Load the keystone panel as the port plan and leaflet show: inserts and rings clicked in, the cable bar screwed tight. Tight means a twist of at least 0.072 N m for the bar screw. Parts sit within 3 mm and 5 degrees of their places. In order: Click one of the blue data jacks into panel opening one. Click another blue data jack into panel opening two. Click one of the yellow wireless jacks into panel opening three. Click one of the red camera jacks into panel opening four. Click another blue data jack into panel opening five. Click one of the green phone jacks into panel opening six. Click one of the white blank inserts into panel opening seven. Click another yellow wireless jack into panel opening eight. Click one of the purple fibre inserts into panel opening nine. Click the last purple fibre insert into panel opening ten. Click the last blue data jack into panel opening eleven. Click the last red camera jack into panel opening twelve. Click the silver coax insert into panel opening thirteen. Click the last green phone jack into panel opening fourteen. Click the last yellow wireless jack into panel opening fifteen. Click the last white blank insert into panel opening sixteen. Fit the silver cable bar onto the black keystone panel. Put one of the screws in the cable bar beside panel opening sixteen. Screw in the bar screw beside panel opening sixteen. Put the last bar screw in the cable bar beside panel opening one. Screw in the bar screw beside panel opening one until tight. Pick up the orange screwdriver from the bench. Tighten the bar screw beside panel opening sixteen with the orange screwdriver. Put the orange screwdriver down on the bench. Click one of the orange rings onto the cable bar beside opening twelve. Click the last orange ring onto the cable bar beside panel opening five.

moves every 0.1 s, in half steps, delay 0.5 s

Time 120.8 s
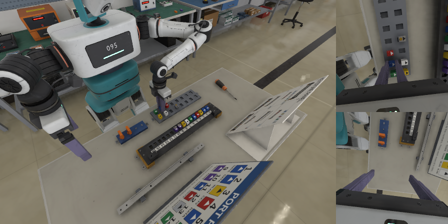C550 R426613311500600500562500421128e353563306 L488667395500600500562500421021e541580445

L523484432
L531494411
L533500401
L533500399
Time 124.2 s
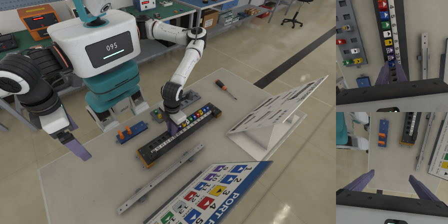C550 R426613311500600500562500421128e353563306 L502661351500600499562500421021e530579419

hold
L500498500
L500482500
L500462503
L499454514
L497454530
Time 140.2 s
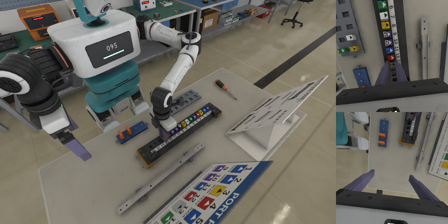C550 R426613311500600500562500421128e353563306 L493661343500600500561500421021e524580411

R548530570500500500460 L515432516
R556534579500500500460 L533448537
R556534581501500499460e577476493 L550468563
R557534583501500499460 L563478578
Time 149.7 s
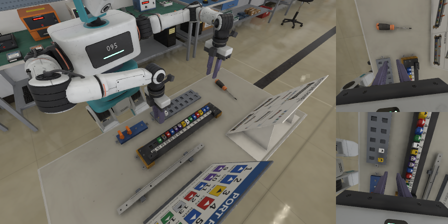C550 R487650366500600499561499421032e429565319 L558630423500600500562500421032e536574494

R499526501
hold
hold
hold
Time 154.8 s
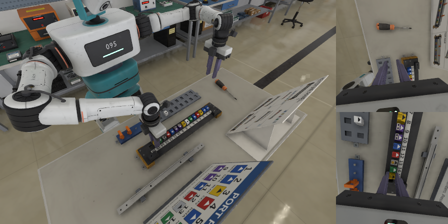C550 R483661336500600500562499421021e417571309 L557630423500600500562500421032e536572494

hold
R500500500
hold
hold
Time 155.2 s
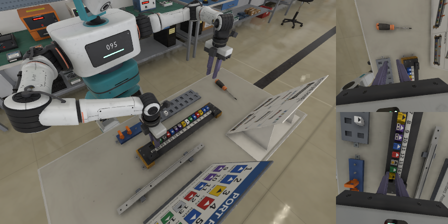C550 R483661336500600500562500422021e417571309 L558630423500600500562500421032e536572494

hold
R500500500500500500511
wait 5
R499498501
R499482501
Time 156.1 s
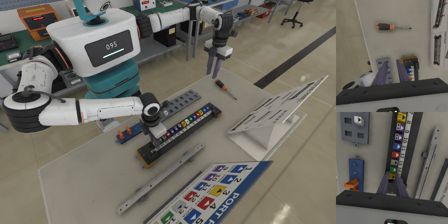C550 R483661336500600500562500422021e417571309 L558630423500600500562500421032e536572494

R501462501
R503454513
R508456530
R515470556
R518490580
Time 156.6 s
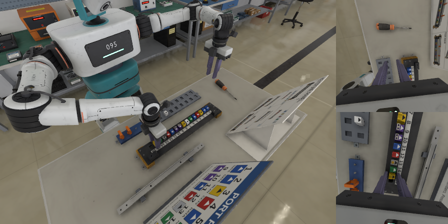C550 R483661336500600500562500422032e417571309 L558630423500600500562500421032e536572494

R521498593
R522500598
R522500601
R522500601
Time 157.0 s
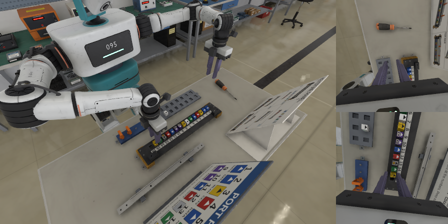C550 R484652339500600500562500422032e417566310 L558630423500600500562500421032e536572494

R522502598e555498556
R523504592e550500557
R517516573e540508548
R511532549
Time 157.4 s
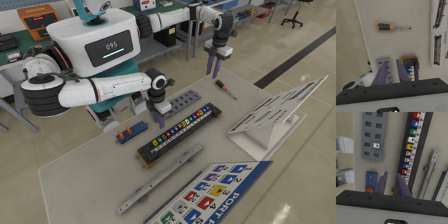C550 R488650356500600500562500422032e428565317 L558630423500600500562500421032e536572494

R506540524
R502540509
R500526500
hold
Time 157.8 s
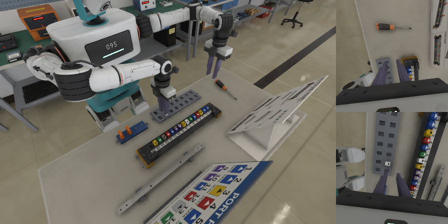C550 R493651380500600500562500422032e440565330 L558630423500600500562500421032e536572494

hold
hold
R500518500500502500500
R500534500
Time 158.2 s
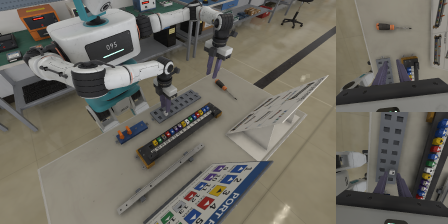C550 R494659387500600500562500422032e445569335 L558630423500600500562500421032e536573494

R500536500
R500530500
R501516501
hold
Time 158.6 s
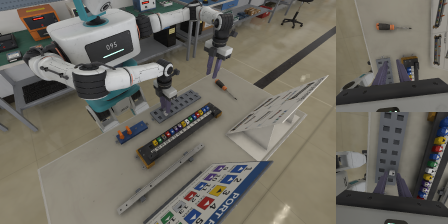C550 R494660387500600500562500422032e445570335 L558630423500600500562500421032e536573494

R500500500
R499500499500500500468
hold
R500500500
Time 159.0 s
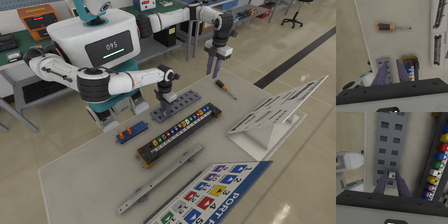C550 R494666387500600500561500421032e446574335 L558630423500600500562500421032e536573494

hold
R500498500
R500484500
R500466500
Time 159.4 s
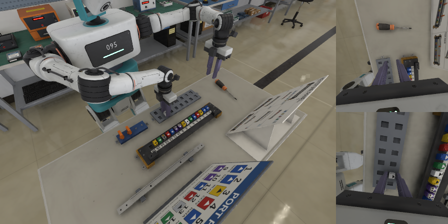C550 R494668387500600500561500421031e446574336 L558630423500600500562500421032e536573494

R500446500
R499432496
R494442478
R487462458
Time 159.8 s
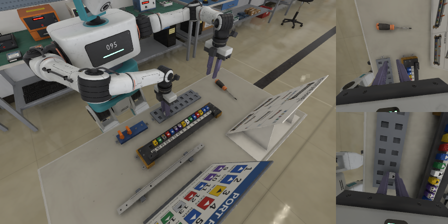C550 R494667387500600500561500421021e446574336 L558630423500600500562500421032e536573494

R479482434
R473494415
R471500403
R469500399
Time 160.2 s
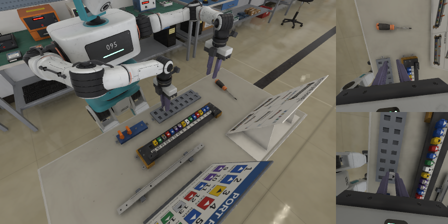C550 R494655386500600500561500421021e444568334 L558630423500600500562500421032e536573494

R469500399e438494451
R469500399
R471500400
R472502405
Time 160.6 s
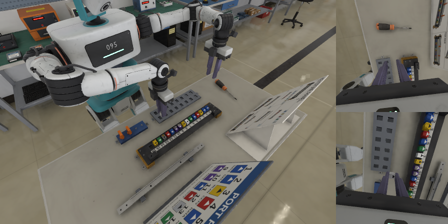C550 R489651370500600500561500421021e435565324 L558630423500600500562500421032e536573494

R476506422
R482514444
R491524468
R498530489
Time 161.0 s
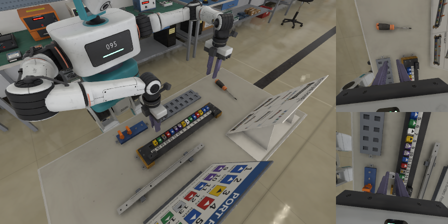C550 R484651350500600500561500421021e421565312 L558630423500600500562500421032e536572494

R499522499
hold
hold
hold
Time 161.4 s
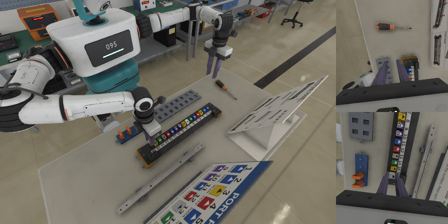C550 R478653333500600500561500421021e411566306 L557630423500600500562500421032e536572494

R501508501
R501518501
R500524500
R500522500
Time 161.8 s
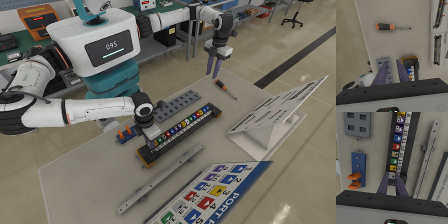C550 R478657332500600500561500421021e410569306 L558630423500600500562500421032e536572494

R500520500
R500524500
R500524500
R500522500
R500510500
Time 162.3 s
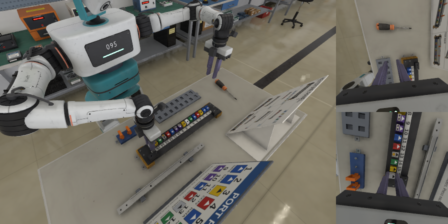C550 R478660332500600500561500421021e411570306 L558630423500600500562500421032e536572494

R500498500
R500496500
hold
hold
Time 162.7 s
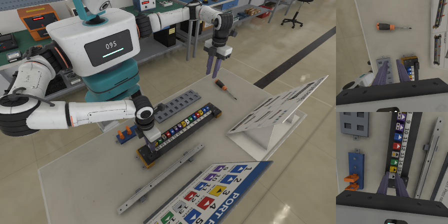C550 R478661332500600500561500421021e411571306 L557630423500600500562500421032e536572494

hold
R500500500
hold
hold
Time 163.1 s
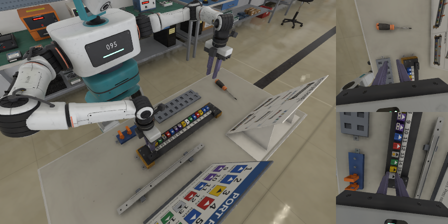C550 R478661332500600500561500421021e411571306 L558630423500600500562500421032e536572494

hold
R500500500500500500511
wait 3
R500498500
R500482500
R501460499500498500510
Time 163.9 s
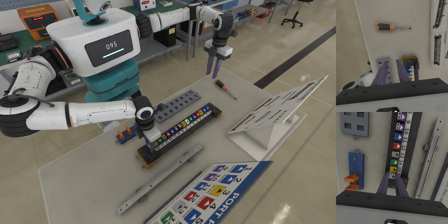C550 R478661332500600500561500421021e411571306 L558630423500600500562500421032e536572494

R509452486
R520456469
R535472445
R547488424
